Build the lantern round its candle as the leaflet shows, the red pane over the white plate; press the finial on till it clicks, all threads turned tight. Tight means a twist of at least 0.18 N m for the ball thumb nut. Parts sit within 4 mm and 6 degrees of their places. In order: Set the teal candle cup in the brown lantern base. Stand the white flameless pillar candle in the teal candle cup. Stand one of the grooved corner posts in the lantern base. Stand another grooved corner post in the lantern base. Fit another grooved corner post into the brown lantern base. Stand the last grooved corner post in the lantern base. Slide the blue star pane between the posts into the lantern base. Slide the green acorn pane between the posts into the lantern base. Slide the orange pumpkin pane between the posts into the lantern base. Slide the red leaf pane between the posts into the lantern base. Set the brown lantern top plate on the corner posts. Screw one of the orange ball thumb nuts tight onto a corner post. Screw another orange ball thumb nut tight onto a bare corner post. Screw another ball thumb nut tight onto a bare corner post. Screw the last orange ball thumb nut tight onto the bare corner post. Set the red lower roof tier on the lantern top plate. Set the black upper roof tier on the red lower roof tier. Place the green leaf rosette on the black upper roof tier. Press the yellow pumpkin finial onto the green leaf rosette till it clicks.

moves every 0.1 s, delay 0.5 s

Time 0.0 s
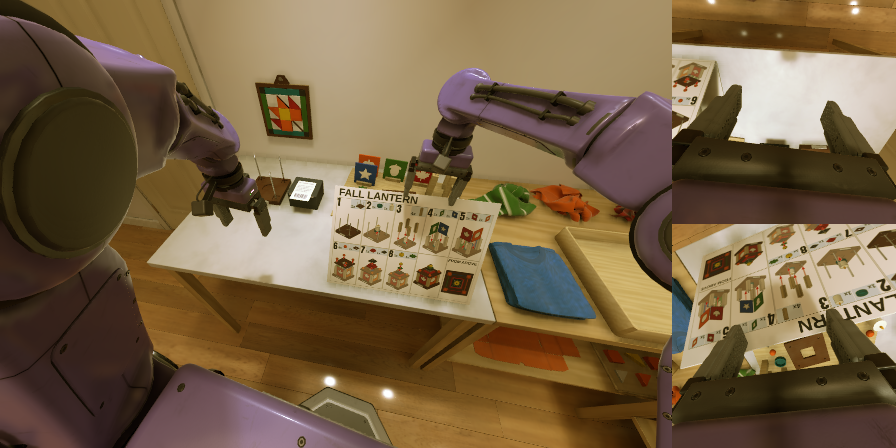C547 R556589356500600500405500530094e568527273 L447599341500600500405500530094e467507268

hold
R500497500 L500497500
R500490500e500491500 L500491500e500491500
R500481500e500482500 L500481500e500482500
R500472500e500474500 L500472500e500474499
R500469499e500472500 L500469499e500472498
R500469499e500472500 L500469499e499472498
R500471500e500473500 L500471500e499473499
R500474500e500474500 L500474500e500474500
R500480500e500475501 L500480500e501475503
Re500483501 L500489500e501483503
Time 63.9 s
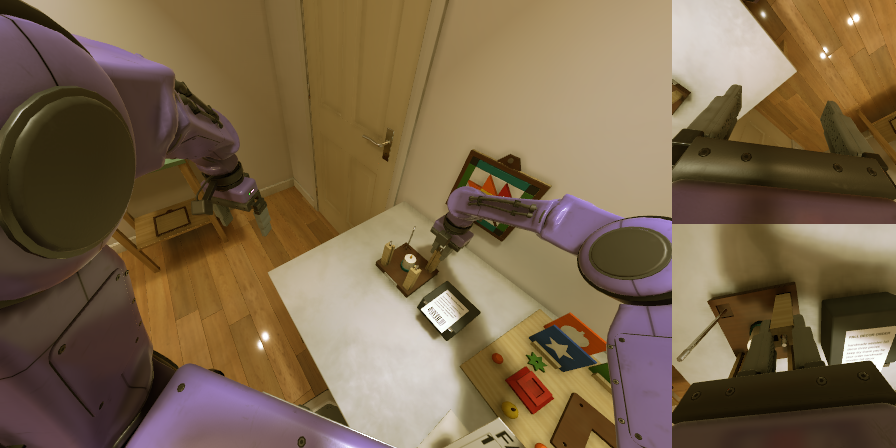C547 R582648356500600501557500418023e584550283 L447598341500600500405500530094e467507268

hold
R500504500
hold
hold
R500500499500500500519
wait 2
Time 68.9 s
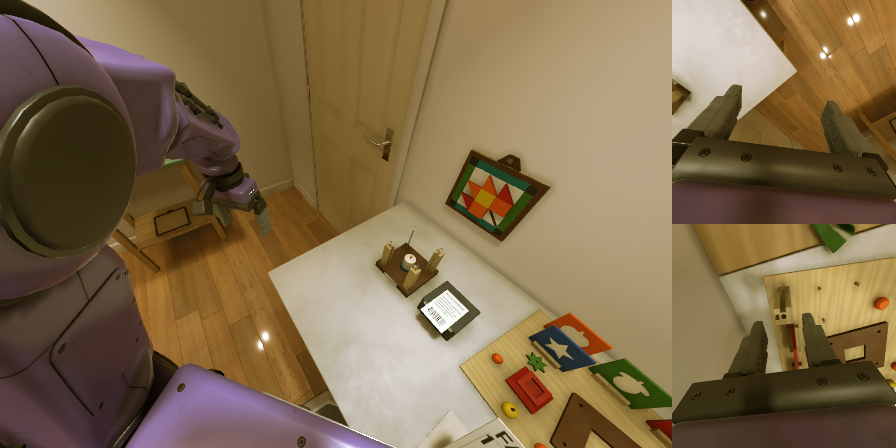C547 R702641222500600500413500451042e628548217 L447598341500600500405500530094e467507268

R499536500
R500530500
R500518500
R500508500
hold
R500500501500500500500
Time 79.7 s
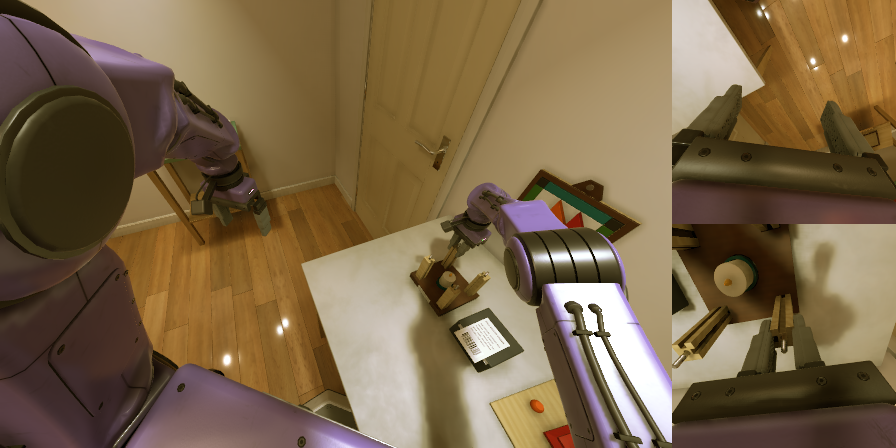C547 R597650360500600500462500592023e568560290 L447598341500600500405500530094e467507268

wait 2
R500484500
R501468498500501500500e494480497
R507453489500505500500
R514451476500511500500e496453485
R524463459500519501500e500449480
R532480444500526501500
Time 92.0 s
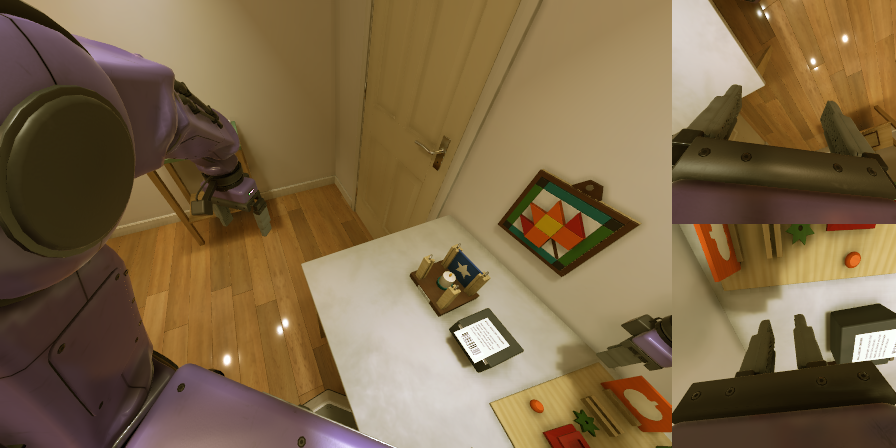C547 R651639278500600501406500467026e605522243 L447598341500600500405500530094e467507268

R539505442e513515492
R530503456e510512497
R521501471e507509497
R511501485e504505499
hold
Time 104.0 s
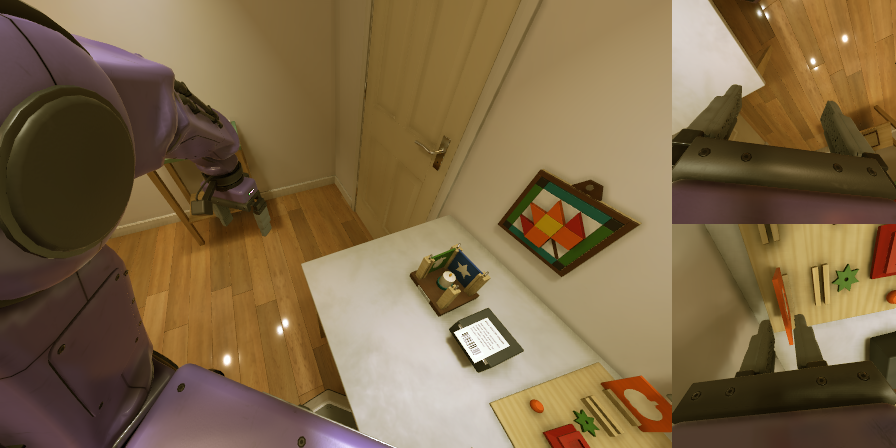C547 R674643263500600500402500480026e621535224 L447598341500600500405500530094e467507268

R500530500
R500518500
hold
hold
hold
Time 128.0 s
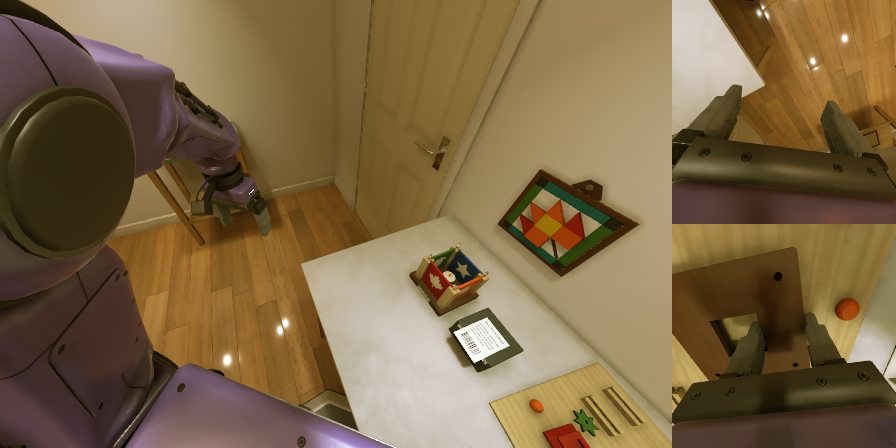C547 R636668208500600500410500456048e619533211 L447598341500600500405500530094e467507268

R487480575
R480479574501501500500
R474479573501501500500
R471479571
R470480570501502500500
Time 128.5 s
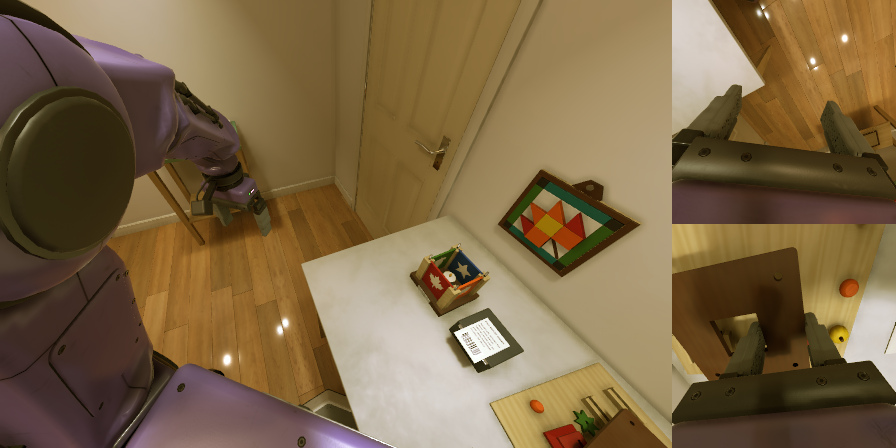C547 R635656234500600499409500458048e609522231 L447598341500600500405500530094e467507267

R470480570e453498530
R471479571501502500500e454501528
R470479571e456503524
R470478572e461505520
R470480572501502501500e465509519
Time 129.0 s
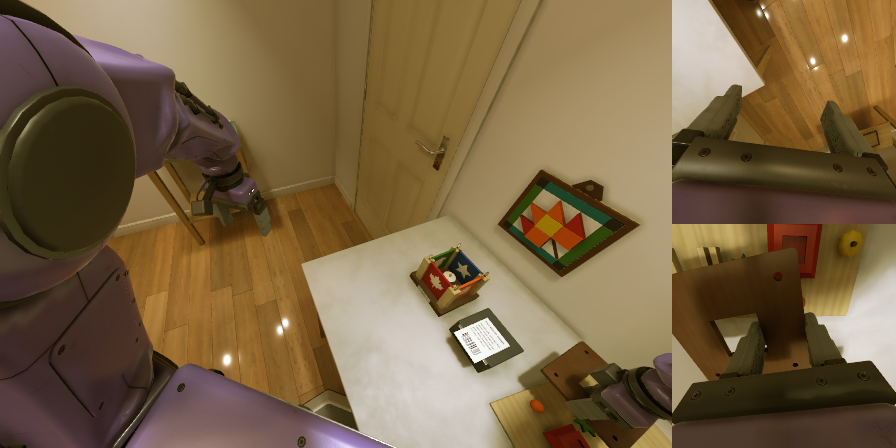C547 R626647265500600499408500460048e592518251 L447598341500600500405500530094e467507268

R470482572
R470485572501502500500
R470489572501502500500e487517519
R470493573501503500500e498519519
R470496572e503522520
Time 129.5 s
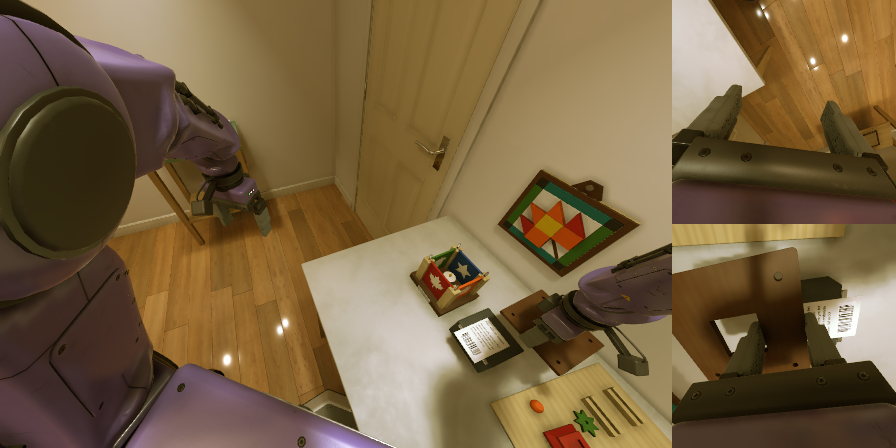C547 R613639295500600499408500462048e572518263 L447599341500600500405500530094e467507268

R474497564e503523519
R479497551e505521516
R486497535e506514510
R493498519
R498498507
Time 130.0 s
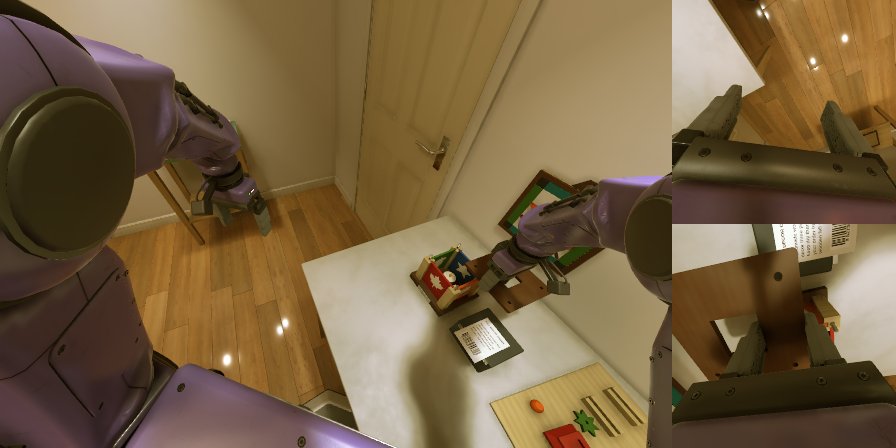C547 R600634326500600499406499465048e563525272 L447598341500600500405500530094e467507268

hold
hold
hold
R485502494500497500500
R471506487500495500500e493489492
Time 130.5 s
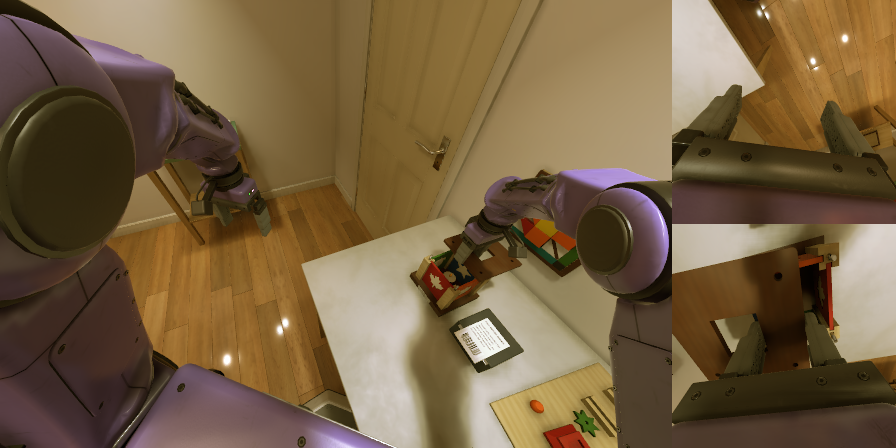C547 R593633343500600499406499466048e565533278 L447599341500600500405500530094e467507268

R461511483e491487491
R462514483e496490493
R473515488
R486514494
R496510499
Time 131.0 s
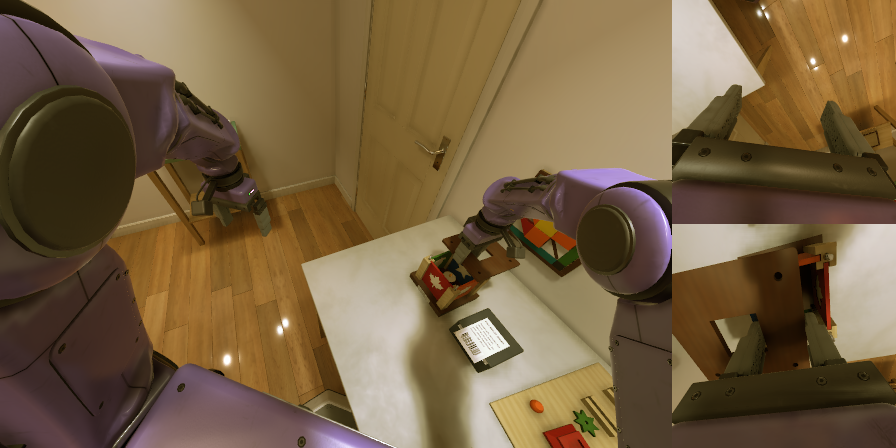C547 R590634342499600500407499464048e564532278 L447599341500600500405500530094e467507268

hold
R500501500
hold
R500499499
hold
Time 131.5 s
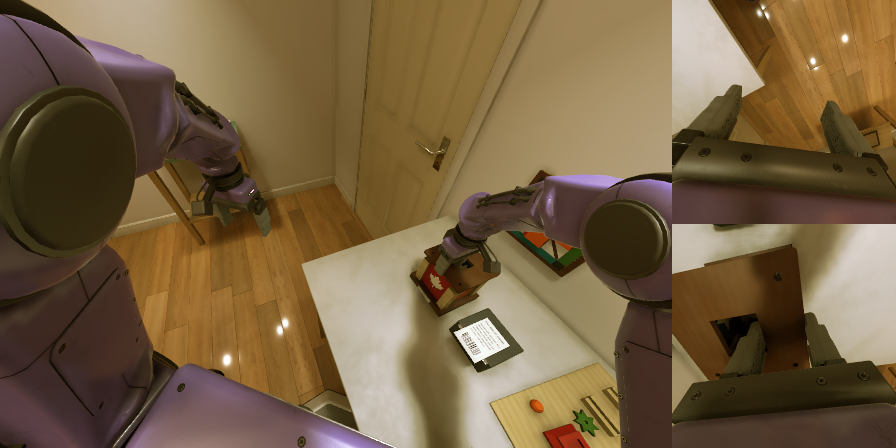C547 R579640337500600500408500462048e562529276 L447599341500600500405500530094e467507268

hold
R500508500
R500515500
R500515500
hold
hold
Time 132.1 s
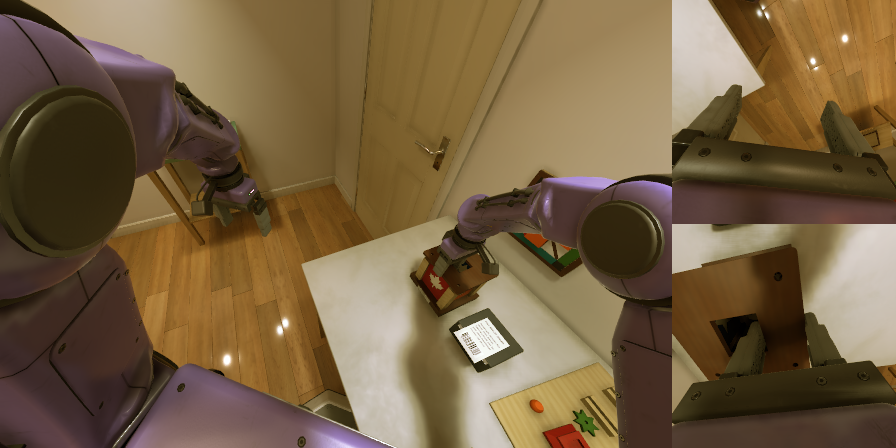C547 R578640337499600500408499462048e562530277 L447599341500600500405500530094e467507268

hold
hold
R500500500500499500516
hold
hold
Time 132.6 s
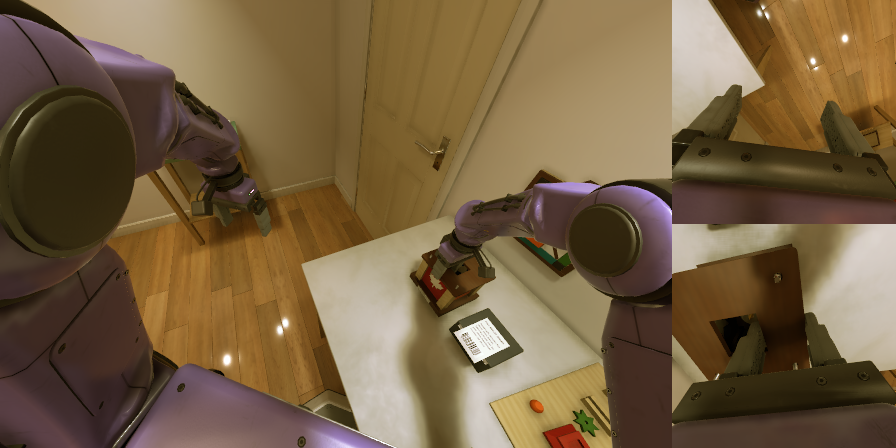C547 R578644337500600500408499462048e563532278 L447599341500600500405500530094e467507268

hold
hold
hold
R501485497
R505471491
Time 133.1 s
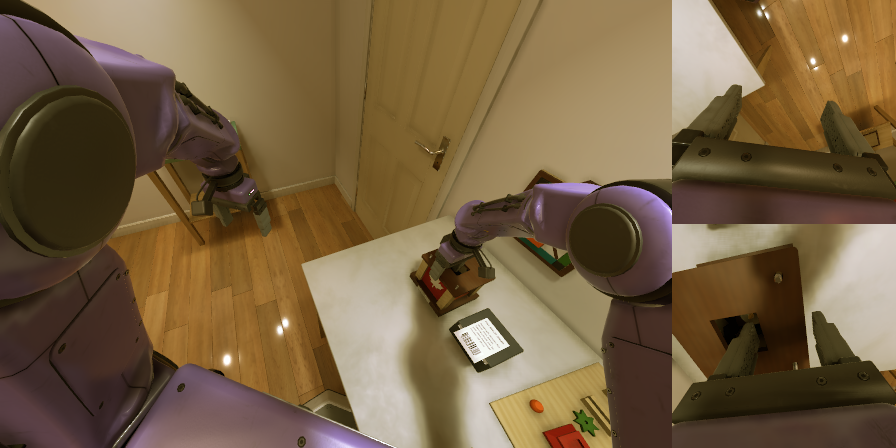C547 R579645338499600500408499461064e563533278 L447599341500600500405500530094e467507268

R516468472
R527477451500499500500
R536493436
R539505430500498500500
R539516430
R538522431499498500500
R537525432499498500500
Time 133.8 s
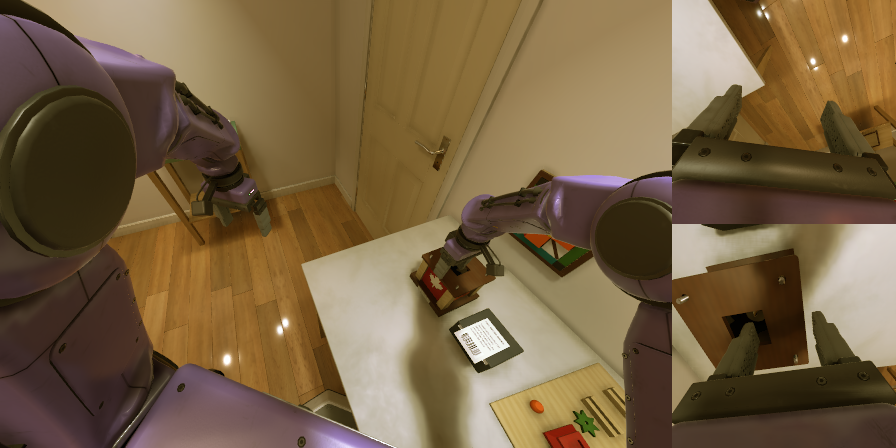C547 R580638334500600500408500461064e563527274 L447599341500600500405500530094e467507268

R538525431499498499500
R538526431499497499500
R538528432500497499500
R536533435
R533538439
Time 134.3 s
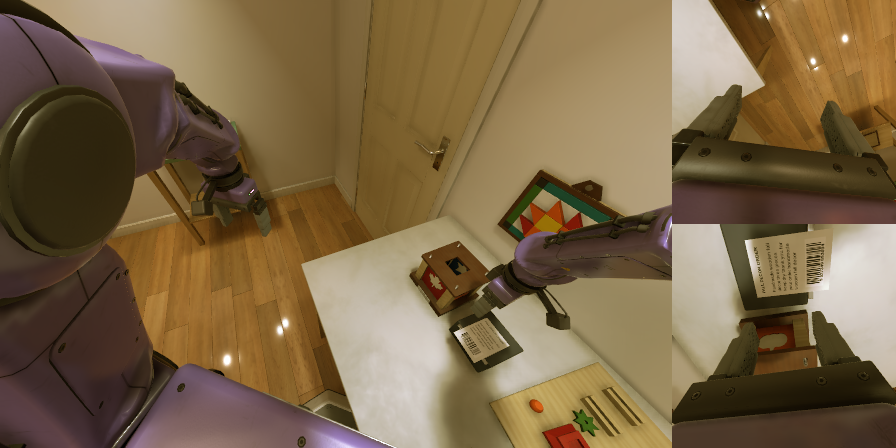C547 R596640307499600501409500459064e574517262 L447599341500600500405500530094e467507268

R527538450499499500500
R521534462
R514522477499500499500
R507511489
hold
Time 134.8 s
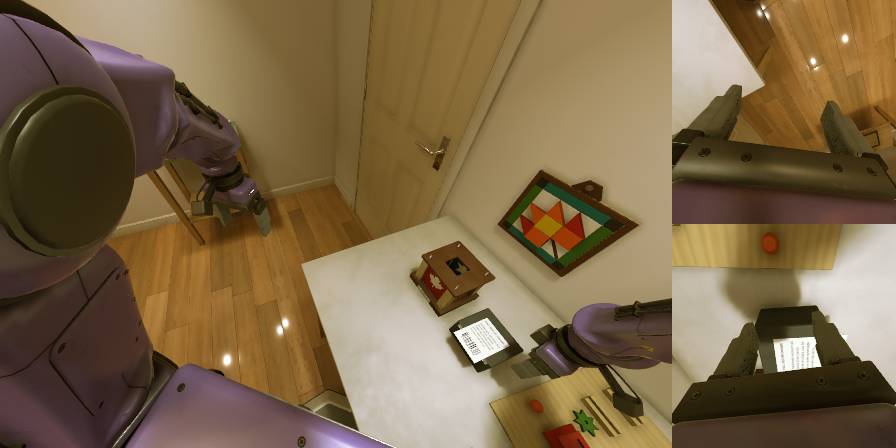C547 R612651278500600501411500455064e592519253 L447599341500600500405500530094e467507268

hold
hold
R500500500
R500508500500499500478
R500522500500496500500
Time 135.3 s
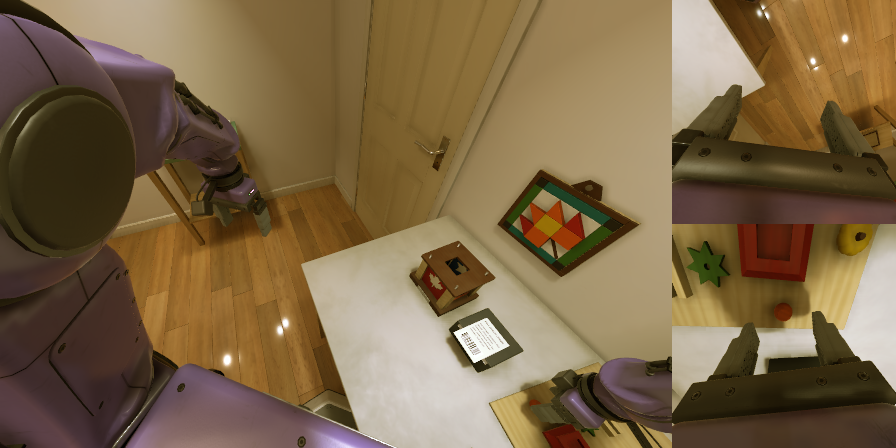C547 R620664263500600500411500455064e605527250 L447599341500600500405500530094e467507268

R500531500500495500500
R501531500
R501522501
R500512500
hold
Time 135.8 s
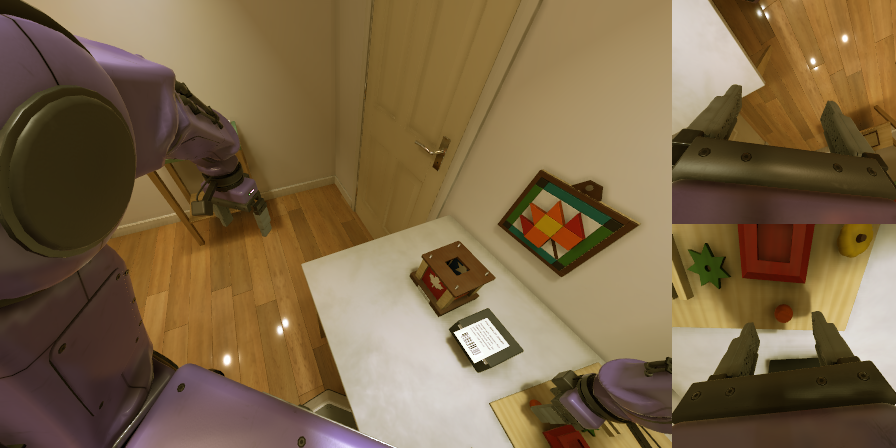C547 R621664263500600500411500455050e606527251 L447599341500600500405500530094e467507268

hold
hold
hold
R501500500500500500472
hold
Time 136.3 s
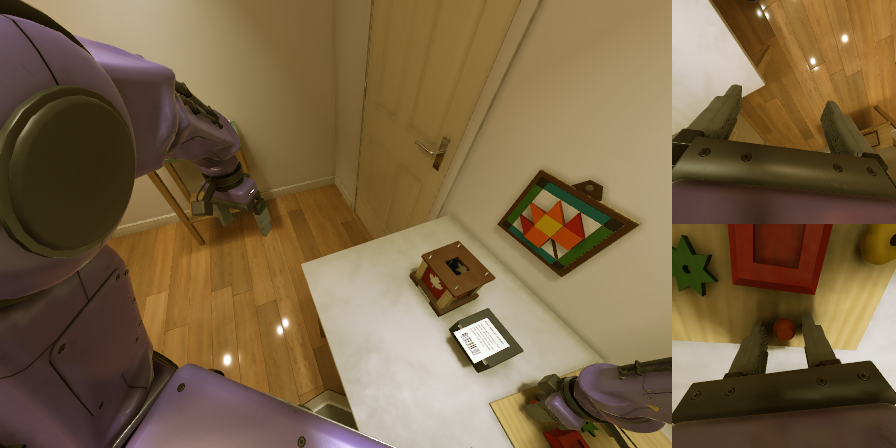C547 R621675263500600500413500451042e611537255 L447599341500600500405500530094e467507268

hold
hold
R499498500
R499487500
R499473503500498500500
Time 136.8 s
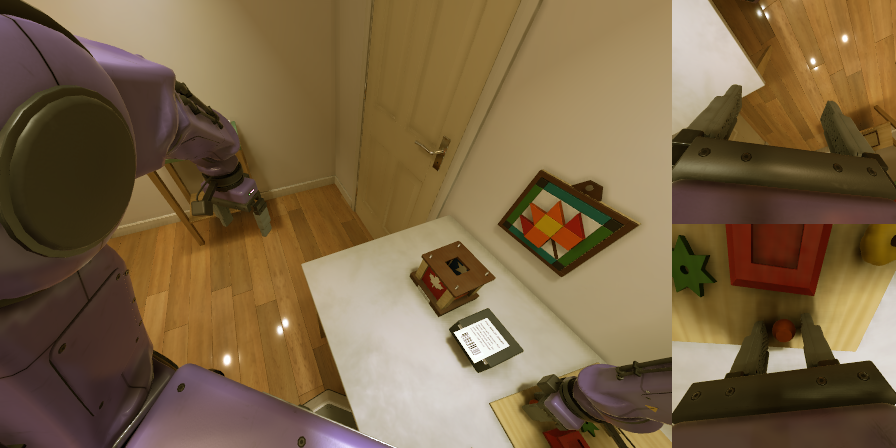C547 R621675263500600500413500451025e611537255 L447599341500600500405500530094e467507268

R497458514500490500500
R493449528500481500500e467461491
R490447543500471500500
R487450553500464500500
R485458562500458500500
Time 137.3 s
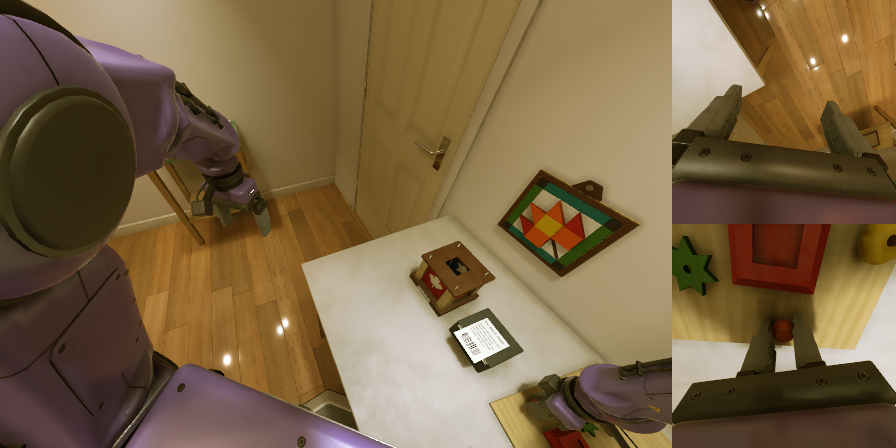C547 R621673263500600500413500451024e610536255 L447599341500600500405500530094e467507268

R484466567500454501500
R483471570500452501500
R483473571500452500500
R483474572500452500500
R483475572500452500500e504515518
